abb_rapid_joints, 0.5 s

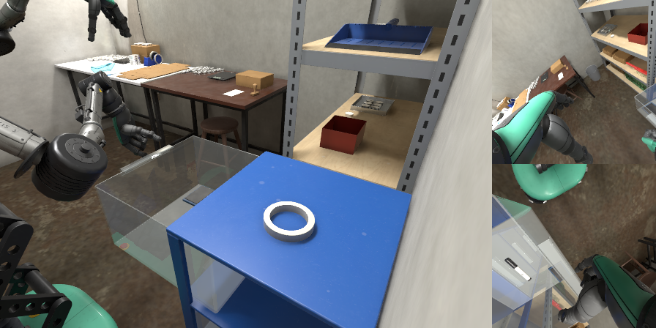R joints 37 35 -47 111 23 -102 -63, 467 -217 219, 43 -73 -52, -1 58 -82, 54, tips 15 0 124, 15 94 125, 6 44 74, -10 41 66, -21 40 59. L joints 85 7 -52 88 39 -110 55, 532 -31 513, 0 0 -100, -100 0 0, 96, tips 15 12 123, 21 -106 124, 4 -106 125, -13 -107 122, -28 -104 102. Torso joints 292. Camera 2 -873 605, 71 48 -51, 56 -83 -1
T_ROB_R: MoveAbsJ [36.7,35.1,-47.3,111.0,23.1,-102.3,-62.7], vmax, fine, tool0;
T_ROB_R: g_MoveTo 54.4;
T_ROB_R: Set_thumb [14.6,-0.5,124.2];
T_ROB_R: Set_index [14.8,94.0,125.1];
T_ROB_R: Set_middle [6.2,43.9,73.8];
T_ROB_R: Set_ring [-9.9,40.5,66.1];
T_ROB_R: Set_little [-21.1,39.5,59.3];
T_ROB_L: MoveAbsJ [85.2,6.9,-51.7,87.8,39.3,-109.6,55.2], vmax, fine, tool0;
T_ROB_L: g_MoveTo 96.0;
T_ROB_L: Set_thumb [15.1,12.0,123.1];
T_ROB_L: Set_index [21.1,-105.7,124.2];
T_ROB_L: Set_middle [4.0,-106.2,125.3];
T_ROB_L: Set_ring [-12.5,-106.9,121.6];
T_ROB_L: Set_little [-28.1,-104.4,102.2];
Set_torso [292.4];

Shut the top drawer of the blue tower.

T_ROB_R: MoveAbsJ [33.2,42.1,-42.2,112.9,26.3,-98.5,-66.3], vmax, fine, tool0;
T_ROB_R: g_MoveTo 54.0;
T_ROB_R: Set_index [15.1,93.0,125.6];
T_ROB_R: Set_middle [6.3,43.9,73.9];
T_ROB_R: Set_ring [-10.0,40.7,65.8];
T_ROB_R: Set_little [-20.8,39.6,59.4];
T_ROB_L: MoveAbsJ [85.3,6.8,-51.7,87.7,39.3,-109.6,55.2], vmax, fine, tool0;
